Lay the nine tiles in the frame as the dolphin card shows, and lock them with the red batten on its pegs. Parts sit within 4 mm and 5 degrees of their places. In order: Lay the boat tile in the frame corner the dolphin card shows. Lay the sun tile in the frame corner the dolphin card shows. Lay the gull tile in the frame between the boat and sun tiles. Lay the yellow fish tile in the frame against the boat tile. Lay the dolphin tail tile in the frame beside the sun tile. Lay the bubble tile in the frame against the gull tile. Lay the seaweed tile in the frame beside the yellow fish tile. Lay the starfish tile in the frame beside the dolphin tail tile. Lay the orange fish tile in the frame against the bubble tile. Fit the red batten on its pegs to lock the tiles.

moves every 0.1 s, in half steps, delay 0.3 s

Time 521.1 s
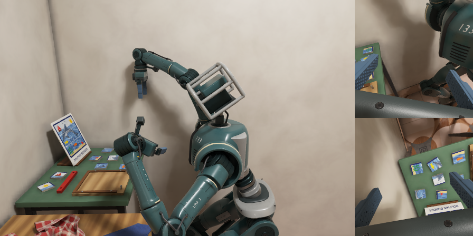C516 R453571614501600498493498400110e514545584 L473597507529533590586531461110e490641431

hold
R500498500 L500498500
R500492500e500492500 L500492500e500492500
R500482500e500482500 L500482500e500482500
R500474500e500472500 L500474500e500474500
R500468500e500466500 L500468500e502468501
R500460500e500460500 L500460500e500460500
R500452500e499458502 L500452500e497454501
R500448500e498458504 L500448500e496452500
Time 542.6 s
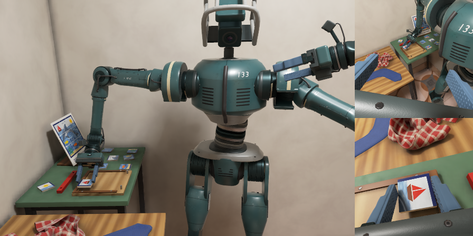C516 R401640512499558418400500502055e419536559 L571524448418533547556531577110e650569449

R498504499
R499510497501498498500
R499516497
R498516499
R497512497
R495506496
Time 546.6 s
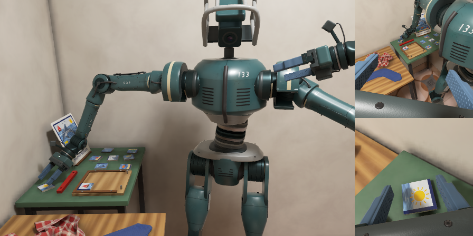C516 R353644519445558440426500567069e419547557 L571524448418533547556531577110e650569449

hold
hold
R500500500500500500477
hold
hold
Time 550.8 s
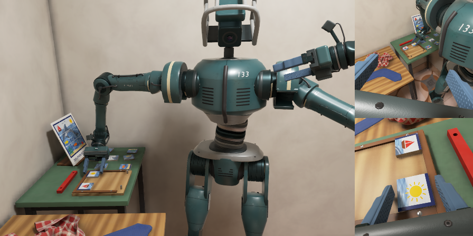C516 R400644540499558418400501501066e419544559 L571524448418533547556531577110e650569449

R501478503
R503470512500510500500
R508470526500522500503
R512474547502538501500
R515480564502552501500
R519488574500560500500
R520494577500562500500
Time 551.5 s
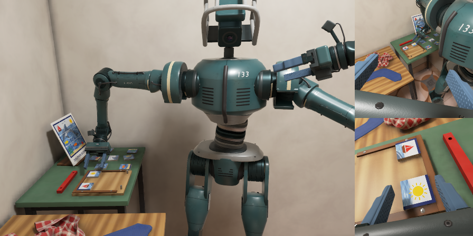C516 R401638544490558419401500513069e419537560 L571524448418533547556531577110e650569449

R520498577501564498500
R520500577501564498500
R520504577502564501500
R520506579502564501500
R520508579501564498500
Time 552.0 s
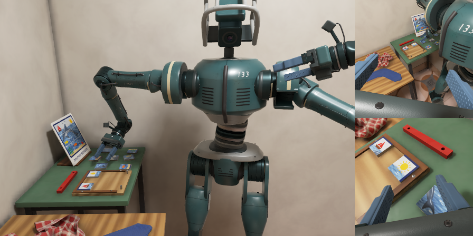C516 R406635564448559438424501565069e419540560 L571524448418533547556531577110e650569449

R520510577501562498500
R519514570500556500500
R516516557500548500500
R511516540501534498500
R506514525501522498500
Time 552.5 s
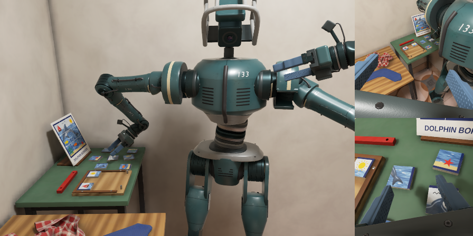C516 R412637585423560478472500596069e420549561 L571524448418533547556531577110e650569449

R504510511500510500500
R501504503
hold
hold
R498516499
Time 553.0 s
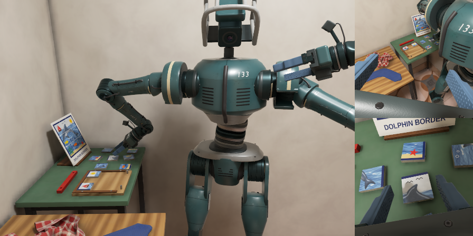C516 R414640593420560496495500600069e420552561 L571524448418533547556531577110e650569449

R498532499
R498534499
R498526499
R500518500
hold
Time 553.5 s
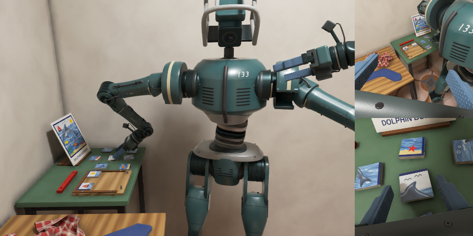C516 R414645593420560496495500600069e421555561 L571524448418533547556531577110e650569449

R500502500
R500500500500502500477
hold
R500500500500500500500
hold
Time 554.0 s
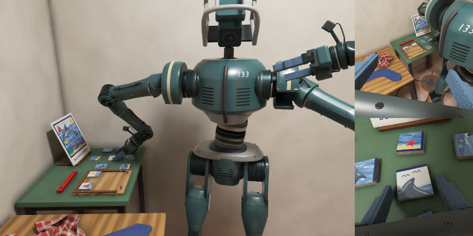C516 R414648593420560496495500600066e421558561 L571524448418533547556531577110e650569449

hold
hold
R501486494
R500472485
R496462461
R493460438500502500500
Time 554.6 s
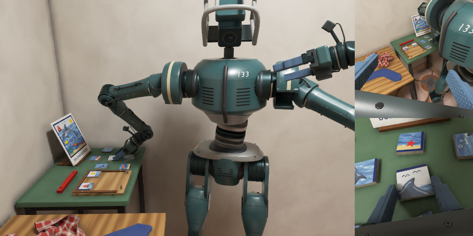C516 R414647593420560496495500600055e421558561 L571524448418533547556531577110e650569449

R491464417
R489470401500502500500
R488480394500502500500
R489486392500504500500
R489492392
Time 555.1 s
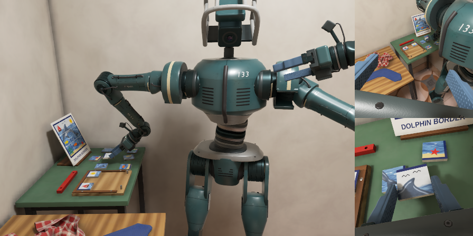C516 R412637575420560498497499600055e419540560 L571524448418533547556531577110e650569449

R489496392499502502500
R488502394499502502500
R490508395498502499500
R490514406498502499500
R491518422500502500500
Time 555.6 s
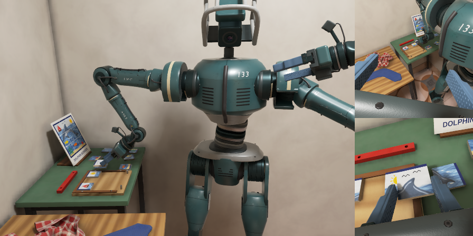C516 R409635545420560500500499600055e419537560 L571524448418533547556531577110e650569449

R495522447
R498520471
R500512489
R501504498
hold
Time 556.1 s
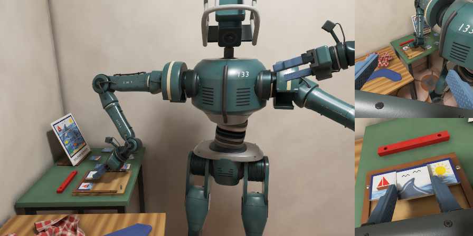C516 R407640528420560502502499600055e419545557 L571524448418533547556531577110e650569449

hold
R500500500485502500500
R503502499472502499500
R502506501478500499500
R501510503491500500500
R500508504497500501500
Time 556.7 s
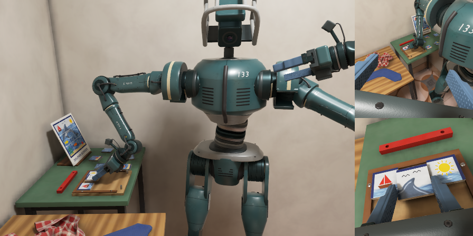C516 R407641527420560499502504600055e418547556 L571524448418533547556531577110e650569449

R500506504502500501500
R500508500515500500500
R501510498527500499500
R501508498521500498500
R499504497509500500510
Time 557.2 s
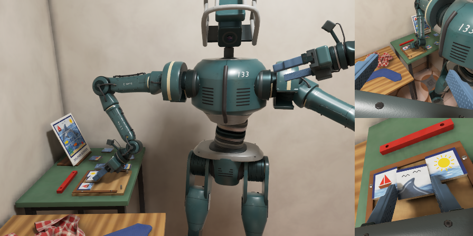C516 R407643527420560493502514599055e419547557 L571524448418533547556531577110e650569449

R499502497502500501507
hold
R500500500
R504500502
R520500500
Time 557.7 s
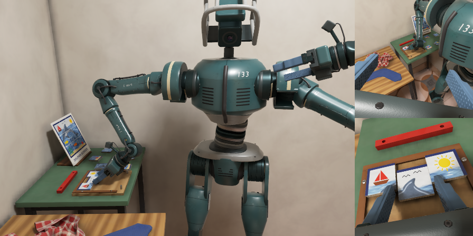C516 R407645527421561502502500600062e418550555 L571524448418533547556531577110e650569449

R533502499
R524502500
R509502500
hold
R500500500500500500497
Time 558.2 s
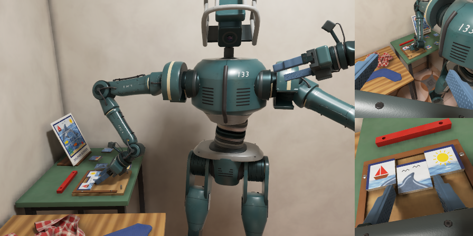C516 R412645527421561502502500600062e419553555 L571524448418533547556531577110e650569449

hold
R500500500500500500485
hold
R496500500
R480500500
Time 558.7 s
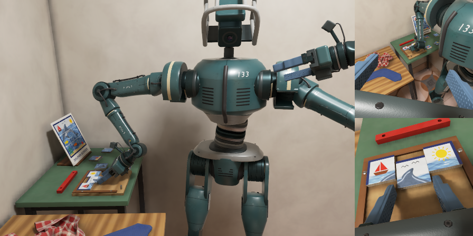C516 R412645527421561502502500600055e419553555 L571524448418533547556531577110e650569449

R467500501
R471500500
R485500500
R498500499
R503500499
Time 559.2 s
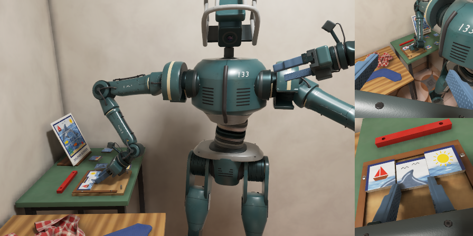C516 R408645527421561502502500600044e418550555 L571524448418533547556531577110e650569449

hold
hold
hold
R502490501
R505478502
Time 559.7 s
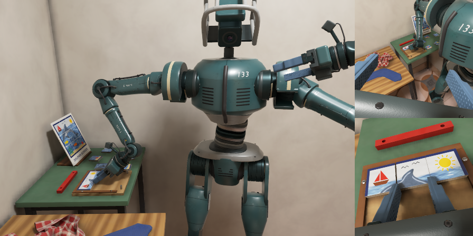C516 R407645527421561502502500600044e418550555 L571524448418533547556531577110e650569449

R509470515500498500500
R512470532498496499524
R519474556499492497500
R528478580502490496500
R531484593502488496500
R534492596500486496500
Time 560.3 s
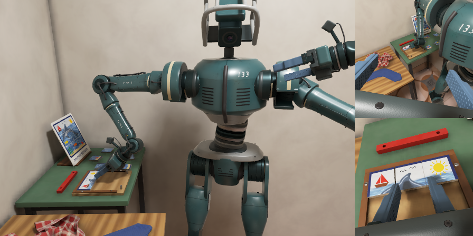C516 R409639530421561500501501600047e419544557 L571524448418533547556531577110e650569449

R534496596501486494500
R534498596501488494500
R533502598502488496500
R533504598502488496500
R533506598502488495500
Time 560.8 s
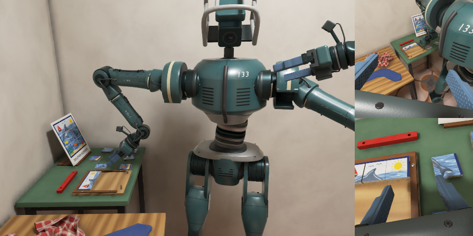C516 R418635557424565491488500599068e419537559 L571524448418533547556531577110e650569449

R533510593502488495500
R531512584502488496500
R525514571502490496500
R517514551501494498500
R510514531501498498500
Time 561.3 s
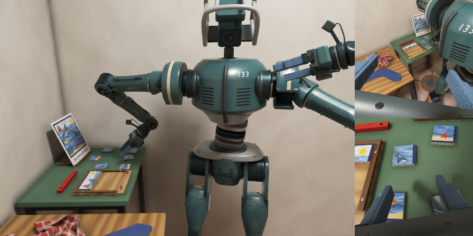C516 R427637583429568483476500597068e420551562 L571524448418533547556531577110e650569449

R505510513
hold
R500500500500500500500
hold
R500504500
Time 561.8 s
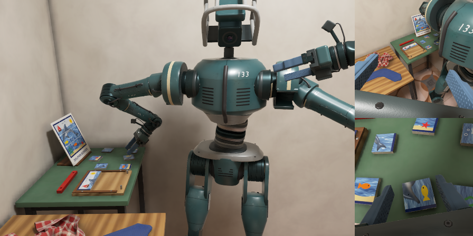C516 R431640593431570480472500596068e422557564 L571524448418533547556531577110e650569449

R500518500
R498530499
R498532499
R500526500
R500516500
R500508500
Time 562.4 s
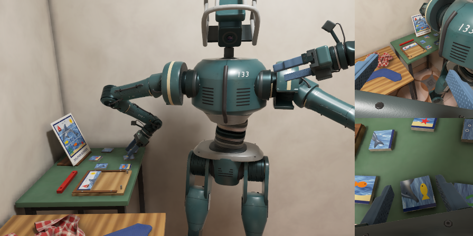C516 R430644593431569480472500596068e423561565 L571524448418533547556531577110e650569449

R502504501
hold
R500500500
R498500499502500501478
hold
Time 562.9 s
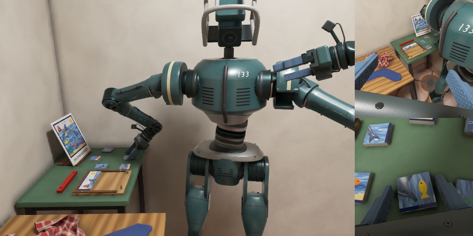C516 R431648593431570480472500596068e424563565 L571524448418533547556531577110e650569449

R500500500
hold
hold
hold
R501486494500504500500
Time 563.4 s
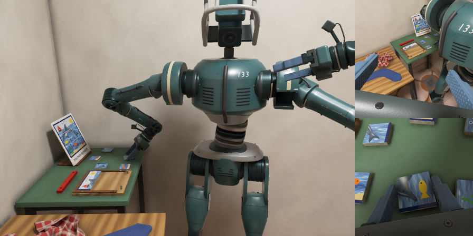C516 R430648593431569481472499596055e424563565 L571524448418533547556531577110e650569449

R498472486500510500500
R492466468500522500500
R490466449500534500500
R489470436500544500500
R489476427497548501500
R490482425497552501500
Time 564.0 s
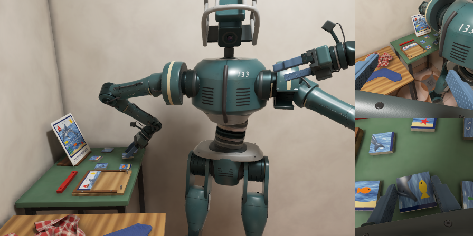C516 R429641586429570492488499599055e421552562 L571524449418533547556531577110e650569449

R488486424500552500500
R488488424500552500500
R488490424500552500500
R488492424500554500500
R490496425500554500500
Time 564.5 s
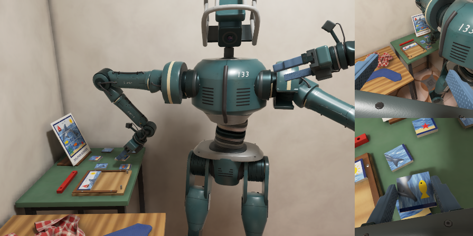C516 R426636566433569525535500594055e419538559 L571524448418533547556531577110e650569449

R490498425500554500500
R489498423500556500500
R488500420500556500500
R488504418500558500500
R487506416500560500500
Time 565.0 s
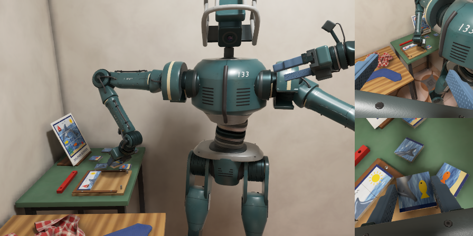C516 R423635545453569555576500565055e418542557 L571524448418533547556531577110e650569449

R487508416500560500500e498554446
R489514421500554500500e500548445
R489516432500546500500
R494520456500532500500
R496520474497520501500
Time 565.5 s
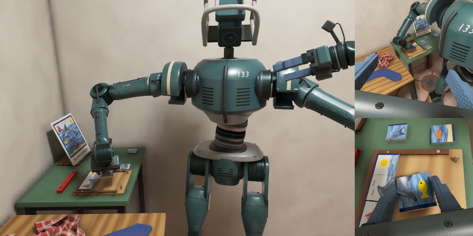C516 R420636524485569571598500520055e418554548 L571524448418533547556531577110e650569449

R499512488
R499504497
hold
hold
R499506502502500501500
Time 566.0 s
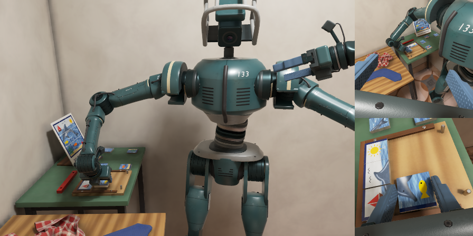C516 R418641515501570572600500498055e419562539 L571524448418533547556531577110e650568449

R500514500
R500518500
R498518499
R499512497
R501504494
hold
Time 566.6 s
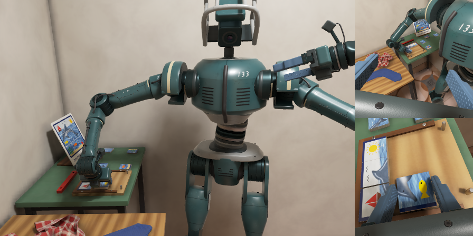C516 R418644515501569572600500498055e419565538 L571524448418533547556531577110e650568449

R500500496500500500510
R499500497500500500507
hold
hold
R500500500501500503500
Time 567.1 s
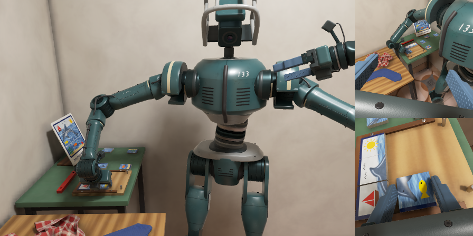C516 R418645514501569572600500498062e419565537 L571524449418533547556531577110e650568449

R501496503501500513500
R500494504501500522500
R494494504501500518500
R488498501
R482500501
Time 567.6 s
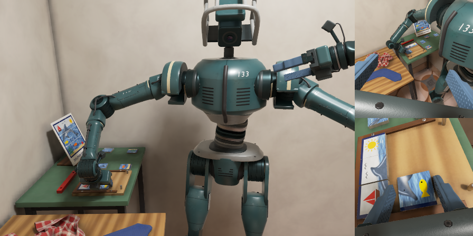C516 R418644514498569572600504498062e419565537 L571524448418533547556531577110e650568449

R476500500
R481500498
R490500498
hold
R502500501
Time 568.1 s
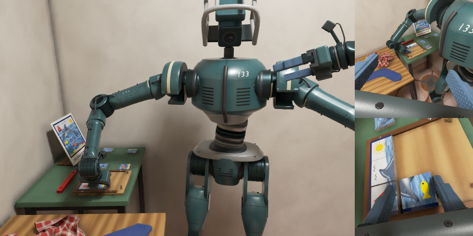C516 R414644515493568573599512498063e419565537 L571524448418533547556531577110e650568449

hold
hold
hold
R503490499
R504478502
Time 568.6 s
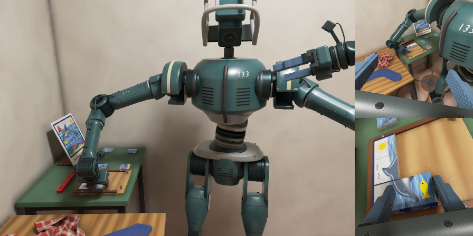C516 R414644515493568573599512499062e419565537 L571524448418533547556531577110e650568449

R500470511500490500500
R495470526501478498506
R488474547503460497500
R482480564506446496500
R481486572506438496500
R482492575506438496500
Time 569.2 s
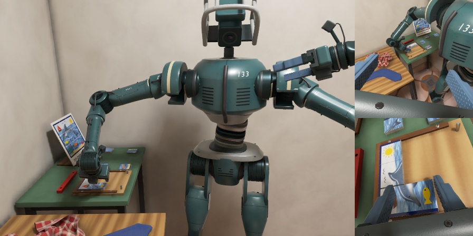C516 R413638518485568571599511510068e418558544 L571524448418533547556531577110e650568449

R483496573507438499500
R481500572507438499500
R480502570506440501500
R481502568506442501500
R482504564506442501500
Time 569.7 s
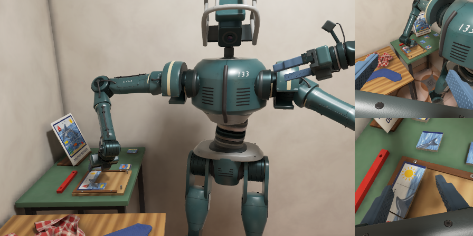C516 R408635538449565556577507563068e418543557 L571524448418533547556531577110e650569449

R483504563505444502500
R483506563505446502500
R482510560504448502500
R486512551504454502500
R490512542504460502500
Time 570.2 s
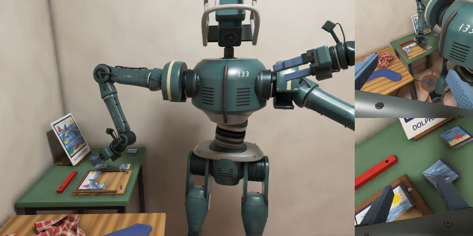C516 R404636554427562528538503592068e420533560 L571524448418533547556531577110e650568449

R491512529501472503500
R494512517501484503500
R497508507500492500500
hold
hold
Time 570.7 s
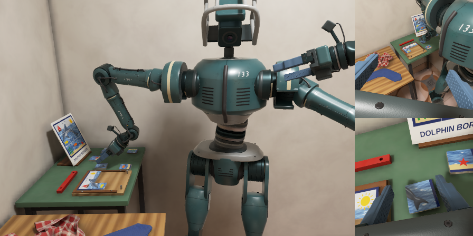C516 R400639567420561500500500600068e420535559 L571524448418533547556531577110e650568449

hold
R500518500
R500532500
R501534498
R501526498
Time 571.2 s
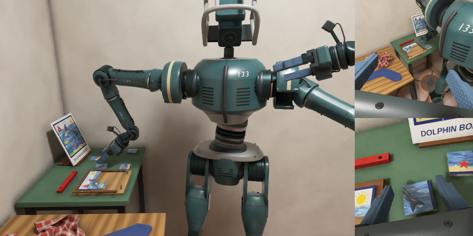C516 R400641568420561497497500600068e419537559 L571524448418533547556531577110e650568449

R500518500
hold
hold
R500500500502500501478
hold
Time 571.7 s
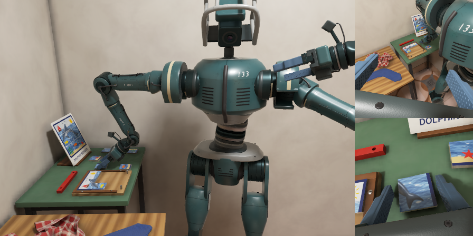C516 R400647568420560497497500600068e419544559 L571524448418533547556531577110e650568449

R500502500500500500500
R500500500
hold
hold
hold
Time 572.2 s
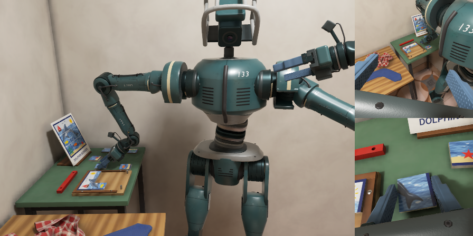C516 R400647568420560498497500600055e419544559 L571524448418533547556531577110e650568449

hold
R501488498
R502474495
R508460482
R517454466500502500500
R526456446500504500500
R533466431499504502500
R536482424499504502500
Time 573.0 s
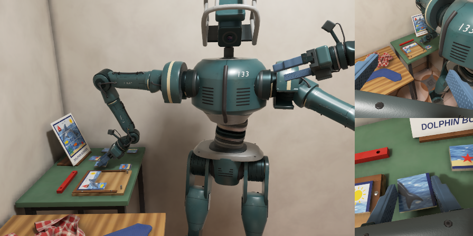C516 R401642567420560498497500600055e419539559 L571524448418533547556531577110e650568449

R535496421500504500500
R531510431
R527522444500502500500
R517524466
R507522484
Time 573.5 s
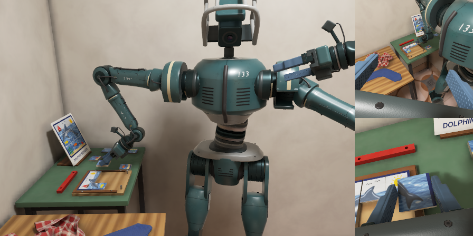C516 R410635547420560501501499600055e419538559 L571524448418533547556531577110e650568449

R502514495
hold
hold
hold
hold
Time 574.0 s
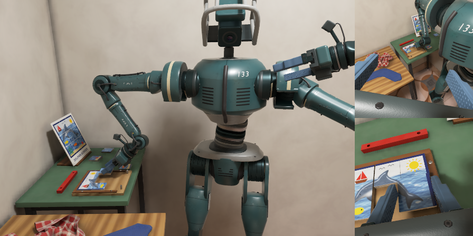C516 R413640540420560502502499600055e419545558 L571524448418533547556531577110e650568449

R497506501
R497512501
R499516502
R499516502
R497512503
R496504505
R496500505
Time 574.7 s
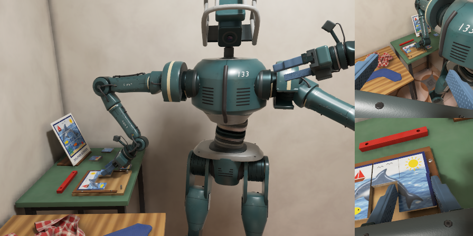C516 R413643541420560502502499600055e419548557 L571524448418533547556531577110e650568449

R497500503500500500511
R497500503
hold
hold
hold
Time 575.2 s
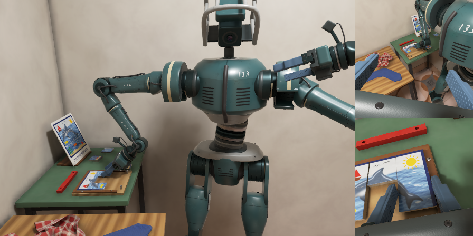C516 R412644541420560502502500600059e419548557 L572524448418533547556531577110e650568449

hold
R500490500
R499478502500502500500
R497470516500510500500
R493470534500522500503
R488476562500540500500
R482480584499554502500
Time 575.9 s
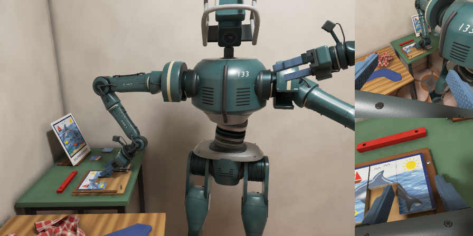C516 R412641542420560503503499600066e419544558 L571524448418533547556531577110e650568449

R479486596499562502500e508466517
R480492598501564503500e506466516
R482496599502564501500e507468514
R480498603502564501500e507472510
R481500601500564500500
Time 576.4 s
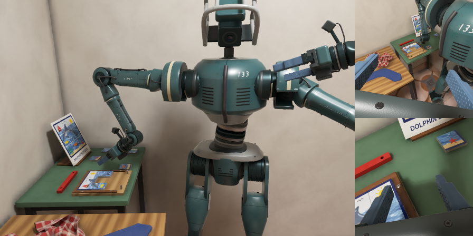C516 R408635562428560537546500589069e420534561 L571524448418533547556531577110e650569449

R481502601502564501500
R482504599502564501500
R482506599503564499500
R483508597501564498500
R484510589500560500500
